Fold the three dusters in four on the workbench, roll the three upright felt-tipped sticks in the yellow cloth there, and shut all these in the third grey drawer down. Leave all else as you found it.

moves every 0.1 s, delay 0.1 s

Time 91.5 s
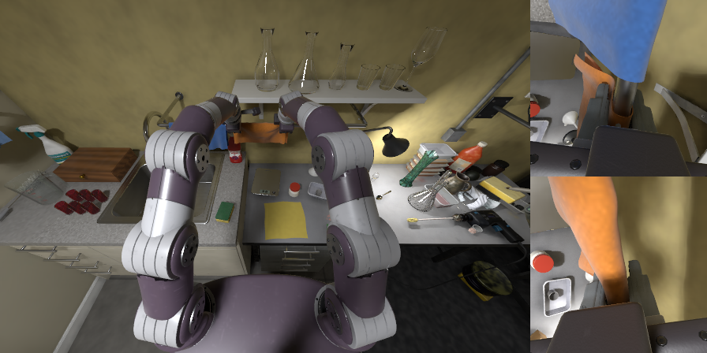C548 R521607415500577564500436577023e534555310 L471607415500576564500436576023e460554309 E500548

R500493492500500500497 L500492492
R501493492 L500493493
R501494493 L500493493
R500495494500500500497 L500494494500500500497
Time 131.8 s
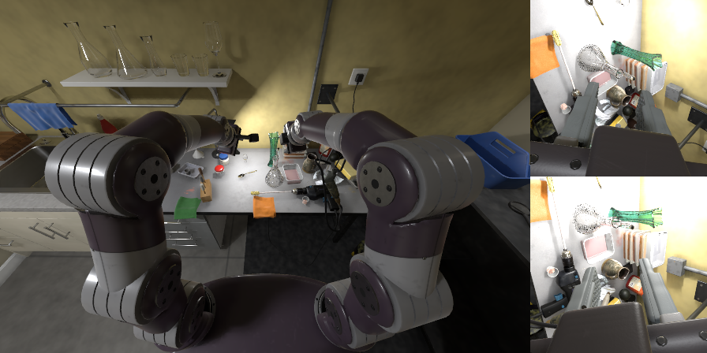C548 R520603385487575564485434574044e541539283 L474606386511576565522435573043e456538285 E500548

R499477526499510500500 L497473525499489497500
R500480525500511500500 L497476525499489498500
R501484520501510500500 L497481521500491498500
R500488514501508500500 L499487515501493499500
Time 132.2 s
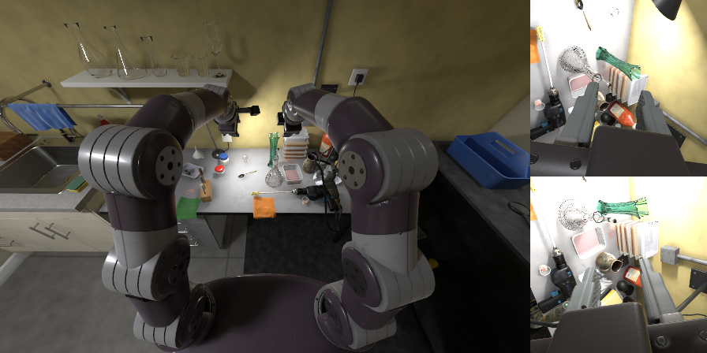C548 R520594397495577564495436577044e538543292 L472594397504577564506436577043e458541292 E500548

R500493507501505500500 L500493507
hold
hold
hold
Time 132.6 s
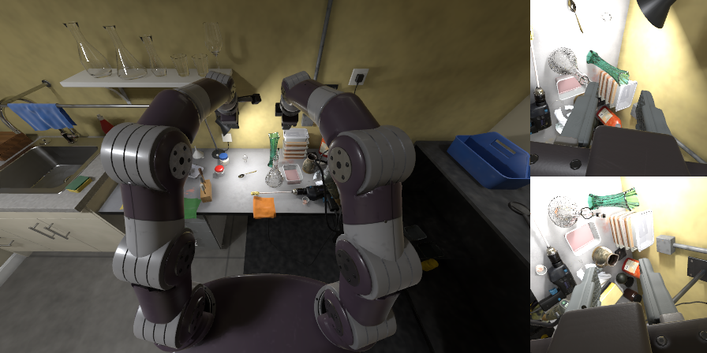C548 R520590401501577564501436577044e536544296 L472590401500577564501436577043e459543296 E500548

hold
L500501500
hold
B501503500
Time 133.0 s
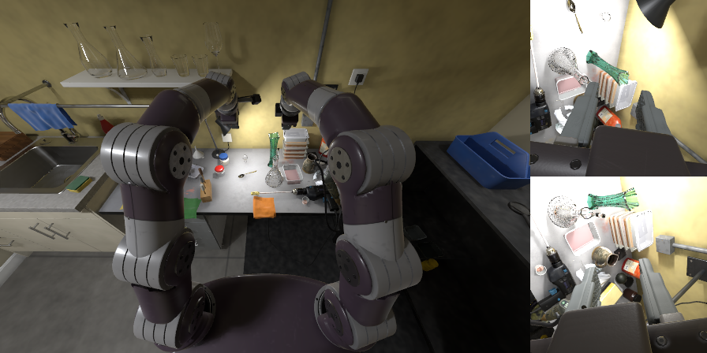C548 R520590401501576565501435576044e536544296 L472590402500577564501436577043e459543296 E500548

B501508500
B502513500
B503517500
B503521500
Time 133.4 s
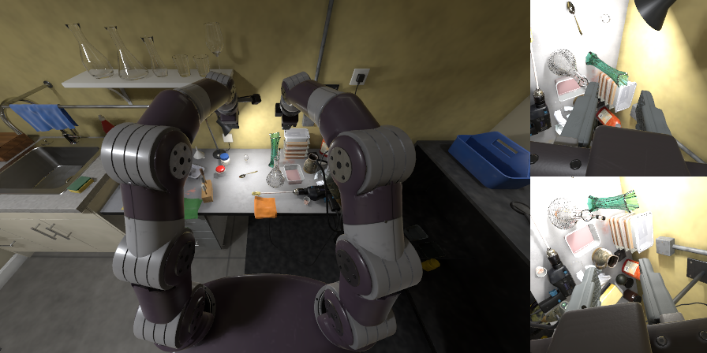C548 R520590401500576565501435576044e535544296 L472590402500577564501436577043e458543297 E500548

B504525500
B505529500
B505533500
B506537500
